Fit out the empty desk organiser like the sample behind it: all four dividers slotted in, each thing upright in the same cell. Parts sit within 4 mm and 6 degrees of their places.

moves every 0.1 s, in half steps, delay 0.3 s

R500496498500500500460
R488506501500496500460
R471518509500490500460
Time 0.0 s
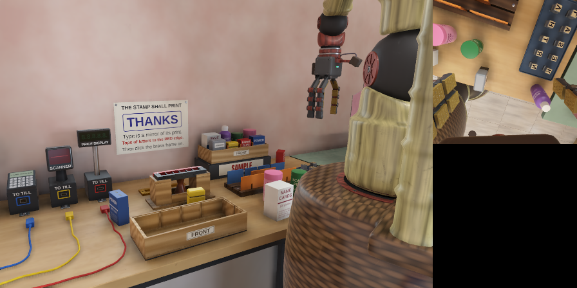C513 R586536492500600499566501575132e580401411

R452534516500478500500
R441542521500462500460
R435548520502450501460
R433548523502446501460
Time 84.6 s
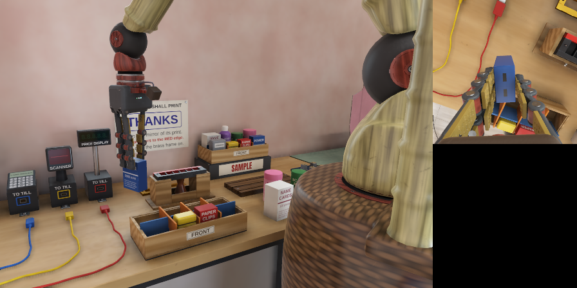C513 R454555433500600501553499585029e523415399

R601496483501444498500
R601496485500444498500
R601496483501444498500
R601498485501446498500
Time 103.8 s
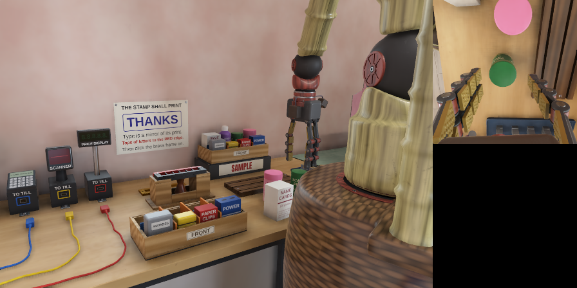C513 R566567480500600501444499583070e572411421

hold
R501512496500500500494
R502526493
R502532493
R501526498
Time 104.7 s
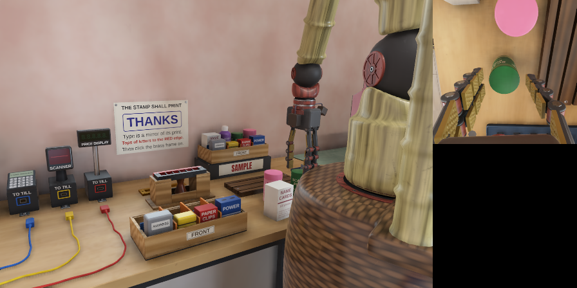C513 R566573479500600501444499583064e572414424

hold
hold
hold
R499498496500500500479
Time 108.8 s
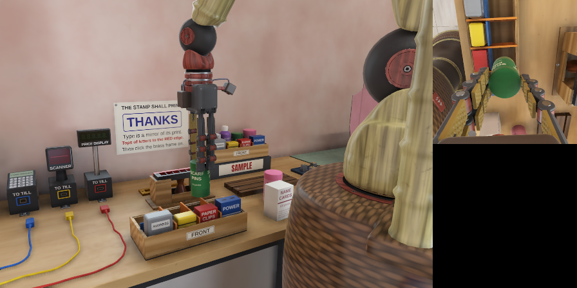C513 R491555428502600502450499587046e547404392

hold
hold
hold
R502498501
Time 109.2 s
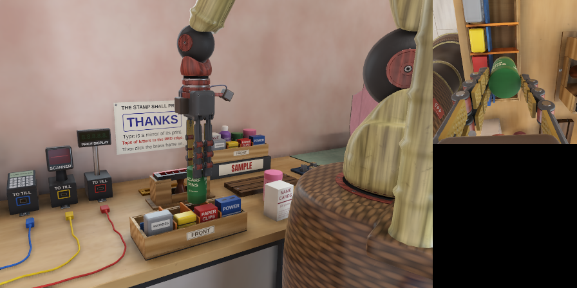C513 R490558427500600502450499587046e545405393

R505498503
hold
hold
hold
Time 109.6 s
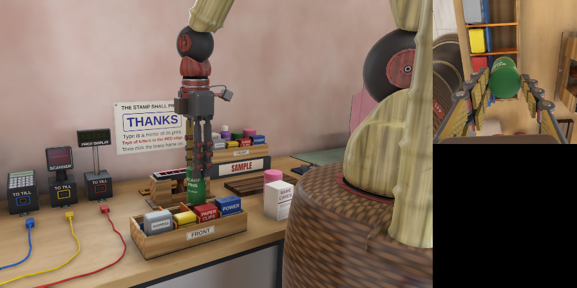C513 R490558427501600502450499587046e545405393

R500504500
R500510500
R500516500
R502518500
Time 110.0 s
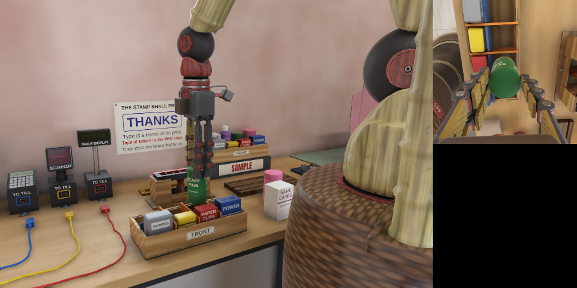C513 R490558428500600502450499587046e545405393

R504530499
R504542499
R504550501
R502546501
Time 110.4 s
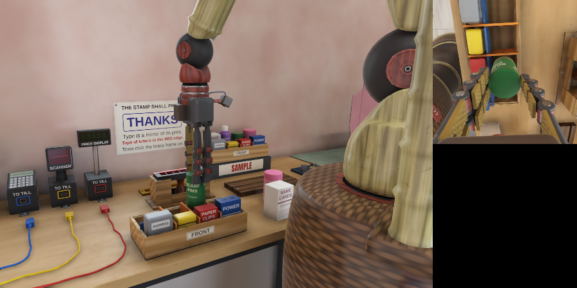C513 R490562428501600502450499587046e542407394

R502536500
R502522500
R504510499
hold
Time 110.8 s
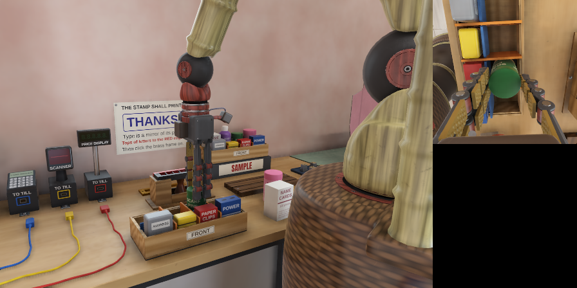C513 R490572428501600501450499587046e536412398

hold
R502498500500500500534
hold
hold
hold
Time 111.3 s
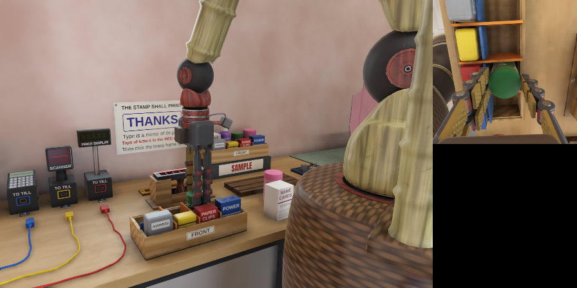C513 R490574427500600502450499587046e534413399

hold
R504498501
hold
hold
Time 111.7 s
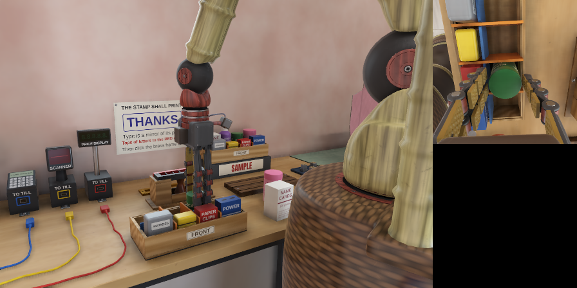C513 R490574427501600502450499587057e534414399

hold
hold
R504484501
R506464501
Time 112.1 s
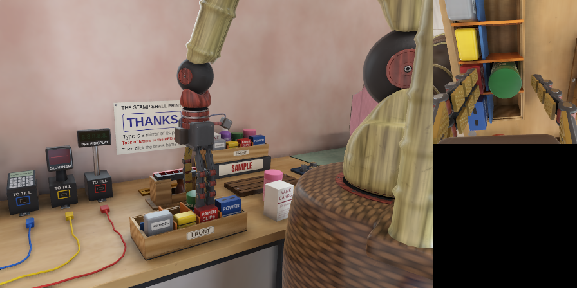C513 R490575428501600502450499587080e534414399

R522452507500510500500
R545460514498526500500
R562474520498540500500
R563484522500548502500
R561490520500552500500
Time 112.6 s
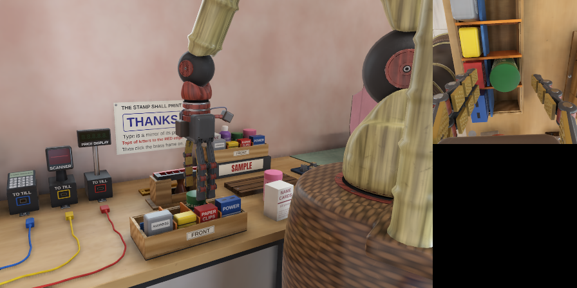C513 R491569428500600502452498588080e538410397

R561492520500552500500
R561494520500552500500
R562496520500552498500
R561496520500554498500
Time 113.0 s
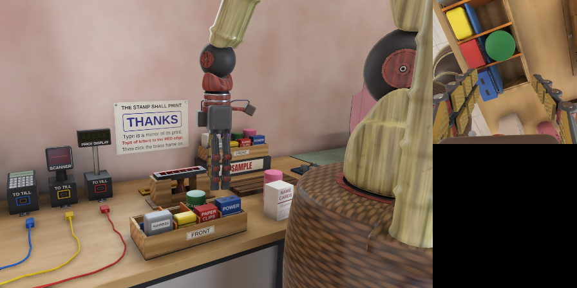C513 R503566432500600501482499598080e547407397

R561496520500552500500
R560498518500552500500
R560498518500552500500
R560498518500552498500
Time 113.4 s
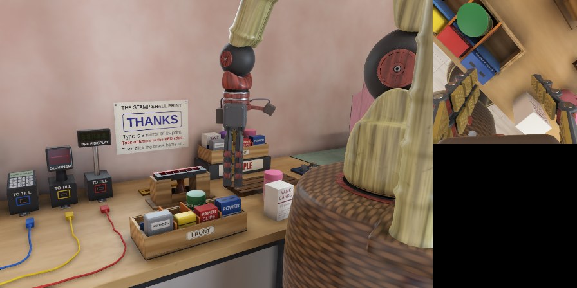C513 R515565436500600501519499598080e553406398

R560498518500552498500
R561498520500552498500
R561498520500552500500
R558498519502544500500
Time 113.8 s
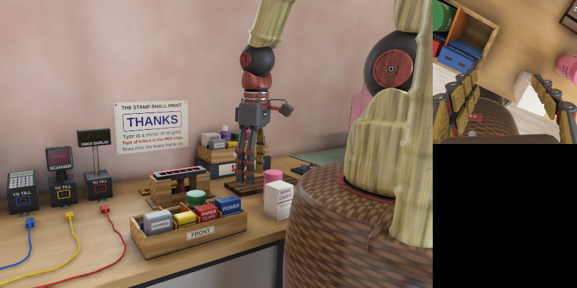C513 R527565440500600500553500585080e558405398

R553500516502530500500
R540500511501516498500
R520498505
R506498501
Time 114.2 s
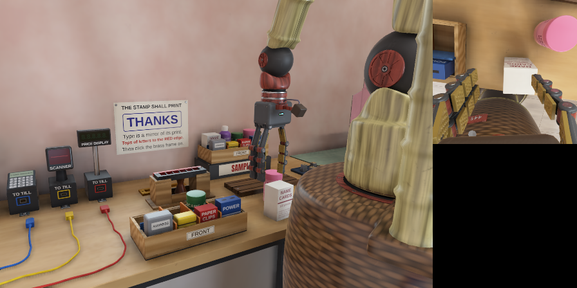C513 R538565444500600500579501561080e563404399

hold
R502498500500500500500
hold
hold
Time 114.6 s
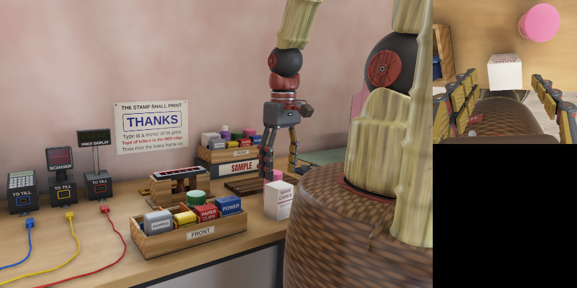C513 R543566445500600500583500555080e564404400

R503512497500498500494
R503528497
R503536497500498500500
R502530500500498500500
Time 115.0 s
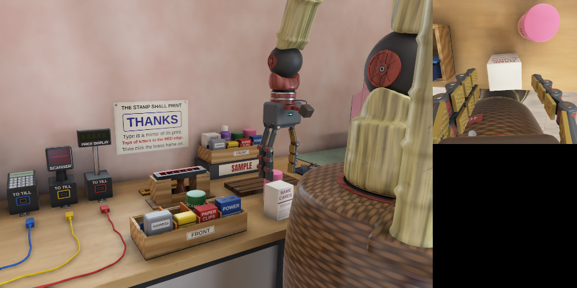C513 R543566445500600500583500555080e564405400

R501526498
R503522497
R503514497
hold
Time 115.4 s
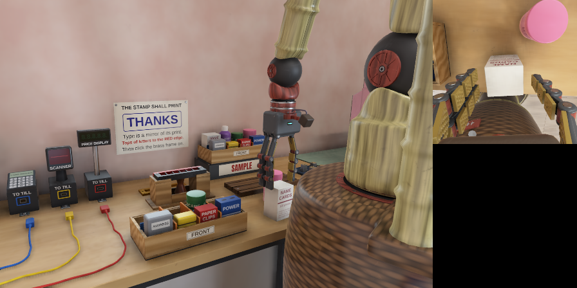C513 R544572445501600500582500557078e562408406

hold
R500496500
hold
hold
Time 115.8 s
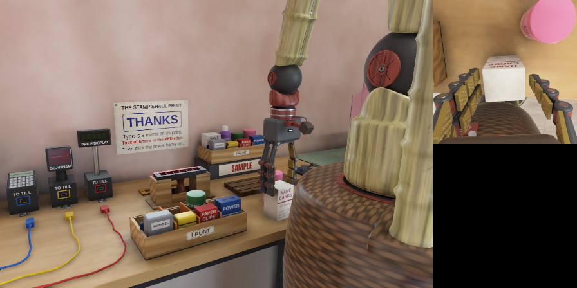C513 R544576445501600500582500557074e561410408

R502496500500500500480
hold
hold
R501498498
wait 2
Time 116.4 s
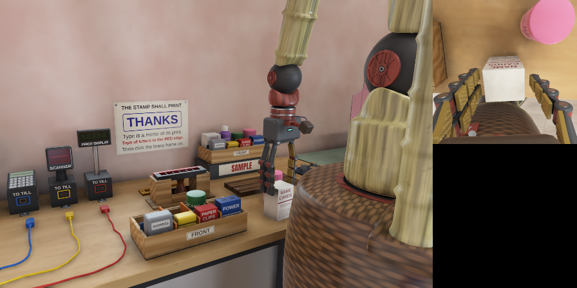C513 R544575445501600500582500557074e561410408

hold
hold
R502494500
R502476500500500500496
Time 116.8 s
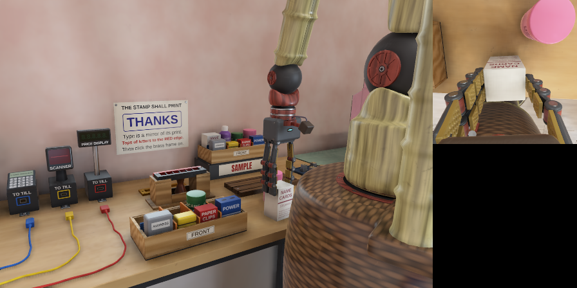C513 R544575445501600500582500557057e561410408

R500454498
R495424497
R490404492500502500500
R477392489
R460400479500502500500
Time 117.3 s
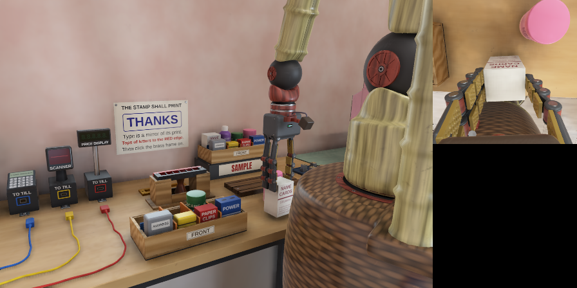C513 R544571445501600500582500557057e562407405

R433426471498502500500
R411458464498502500500
R397482459498502500500
R394494456499502502500
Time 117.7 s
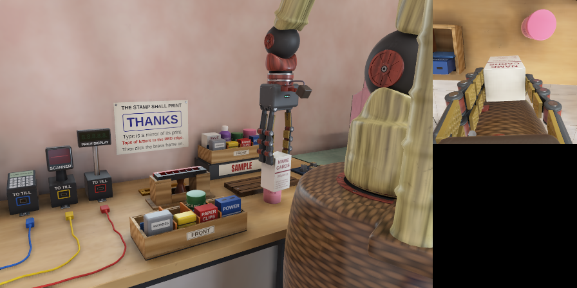C513 R539552443501600501583499556057e569399388

R394498454497504503500
R396498453
R396496453
R396498453499502502500
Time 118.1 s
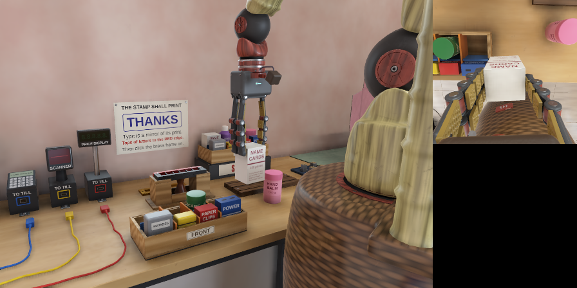C513 R520547436502600501584498555057e566398385

R394498454499504504500
R394498456
R394500456499502502500
R397506457499502502500
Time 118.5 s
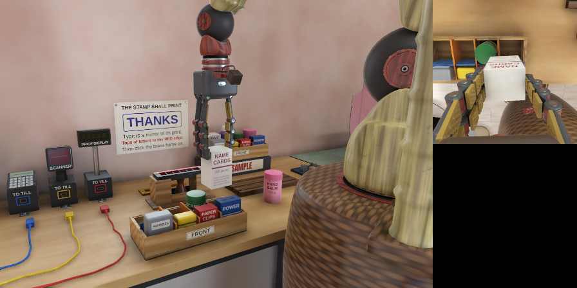C513 R499547427502600500585498553057e556400387

R403522458499502502500
R415536463499502502500
R442544475
R470542487
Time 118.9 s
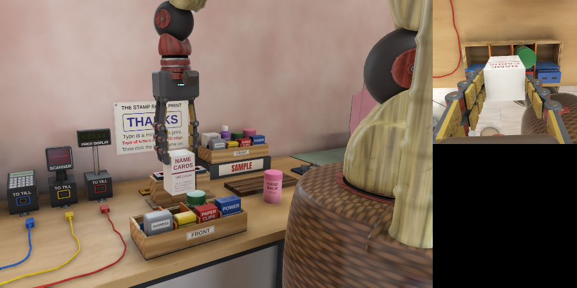C513 R478548418502600500586498551057e544403388

R493526496
hold
hold
hold
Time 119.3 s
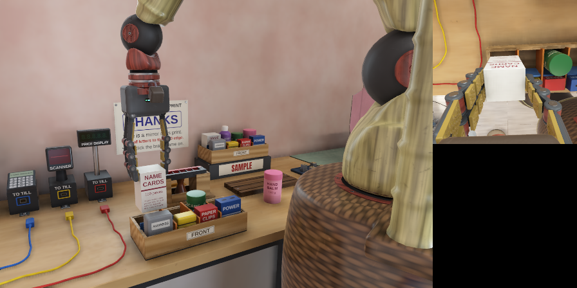C513 R465556413502600500586499550057e531409389

R502498500
R502502500
R504506501
R507510502
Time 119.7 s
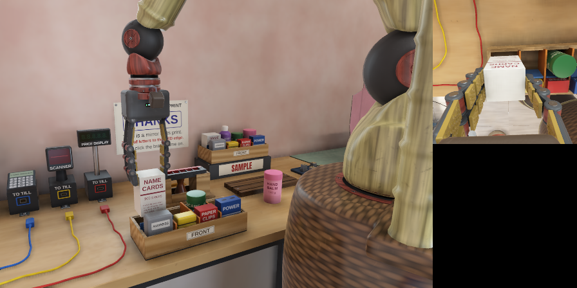C513 R465557413501600500586500550057e530409390

R505514503
R504522501
R502536500
R502546500
